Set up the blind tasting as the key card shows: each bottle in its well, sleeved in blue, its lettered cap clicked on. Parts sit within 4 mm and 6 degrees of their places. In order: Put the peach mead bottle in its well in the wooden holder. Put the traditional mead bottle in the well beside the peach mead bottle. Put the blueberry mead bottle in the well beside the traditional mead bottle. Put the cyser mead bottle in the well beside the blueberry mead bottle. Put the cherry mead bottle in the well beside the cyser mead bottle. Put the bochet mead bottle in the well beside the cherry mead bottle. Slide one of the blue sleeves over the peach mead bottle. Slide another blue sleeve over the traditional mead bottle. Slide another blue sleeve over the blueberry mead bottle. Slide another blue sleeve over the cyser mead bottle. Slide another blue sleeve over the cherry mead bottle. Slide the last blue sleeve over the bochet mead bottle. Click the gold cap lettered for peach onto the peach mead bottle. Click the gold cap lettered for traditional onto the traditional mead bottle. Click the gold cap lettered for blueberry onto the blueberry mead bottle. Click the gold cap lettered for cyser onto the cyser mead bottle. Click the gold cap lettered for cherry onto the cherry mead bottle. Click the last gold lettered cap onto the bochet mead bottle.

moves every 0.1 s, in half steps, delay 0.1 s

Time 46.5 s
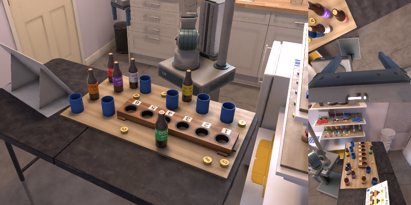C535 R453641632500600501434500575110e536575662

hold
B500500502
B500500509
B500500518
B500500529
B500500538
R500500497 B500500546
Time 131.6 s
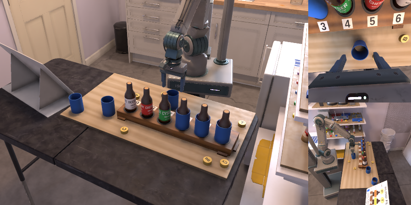C535 R518684534500600500412500548080e553572595

hold
R500518497
R499534499e518510462
R499544499
R501540499
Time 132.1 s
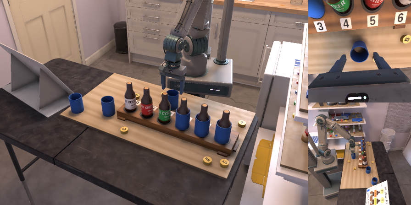C535 R518689533500600500412500548080e556574588

R499532501
R499520501
R500510500
hold
hold
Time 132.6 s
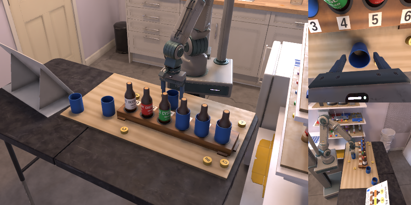C535 R518694533501600500412500548080e557575584

R500500500500500500460
R500500500500500500460
R500500500500500500460
R500500500500500500490
R500500500500500500490
R500500500500500500490
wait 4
R500478500
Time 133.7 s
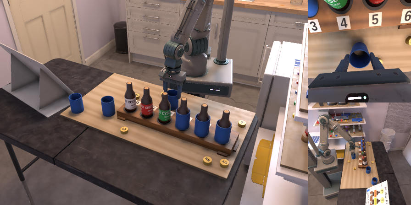C535 R518694533500600500412500548058e557575584

R499452499
R499424496
R500408492500502500500
R497396480500506500500
R492392472501510499500
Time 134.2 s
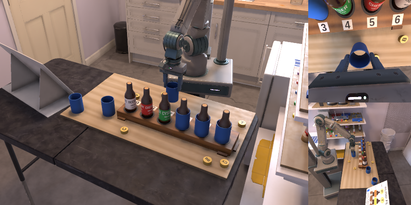C535 R518678532500600500413500549058e552571599

R489396458501514499500
R486402443500518500500
R480414429500524500500
R478424418500528500500e543522412
R475436407500530500500
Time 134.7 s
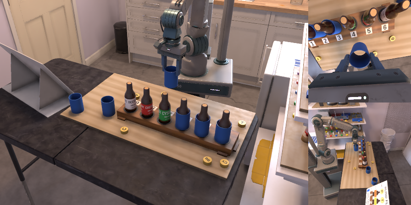C535 R514653519500600500422500562058e555573591

R476446405500530500500
R475470412500530500500
R479492425500526500500
R487516450499516499500
R494528477
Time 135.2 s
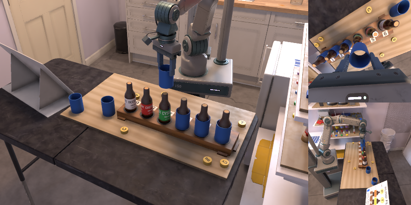C535 R508644498500600501439500579058e559582569

R497522494497502500500
hold
R500502500
hold
R499502501
R499516501
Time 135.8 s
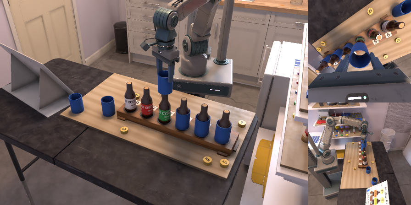C535 R508648497500600499440501580058e559583568

R499534501501500501500
R499556501
R500568500
R499568501e510512482
R499564501
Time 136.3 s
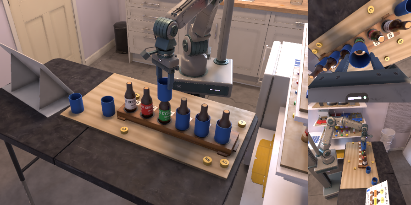C535 R508660497500600500440500580058e560585565

R500564500
R500566500
R499566501
R499562501
R499554501
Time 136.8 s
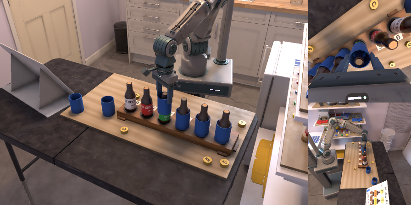C535 R508677497500600500440500580058e561588560

R499544501
R500530503501500501500
R500522503
hold
hold
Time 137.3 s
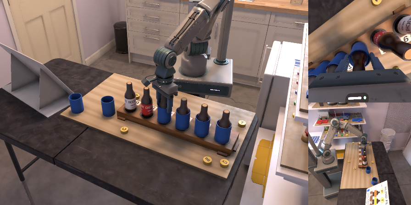C535 R508685497500600500440500580058e561590557

hold
R500502500500500500511
hold
hold
R500498500
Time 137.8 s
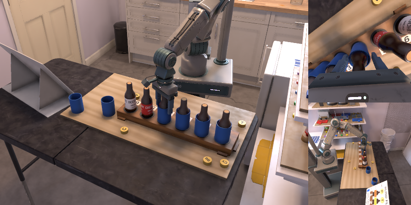C535 R508686497500600500440500580069e560590557

hold
R500496500
R500486500
R500464500
R496438501e503486520
R490412504500498500500e499482527
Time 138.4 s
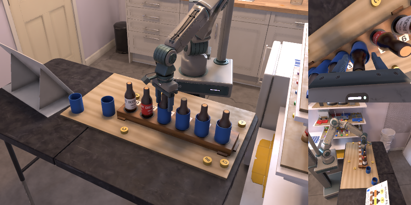C535 R507679497500600500440500580069e561588560

R473402510500494500500e487478530
R453404518500490500500
R428422527501486499511
R409444534501484499500
R397468538500480500500
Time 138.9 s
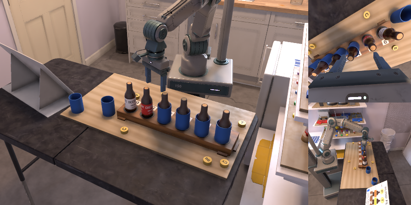C535 R494657502500600500433500574080e553584565

R392488542500478500500
R390502542500478500500e442516482
R388514541500480500500e441520477
R391524541501480501500e436524479
R392532542501480501500e434526482
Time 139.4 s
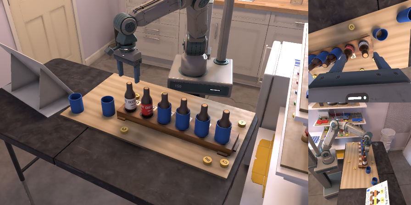C535 R466658513501600500420500560080e538588561

R400546538500480500500e434530482
R409562534499482501500e436532482
R429576528499486501500e446532480
R452584520499490501500
R475580511
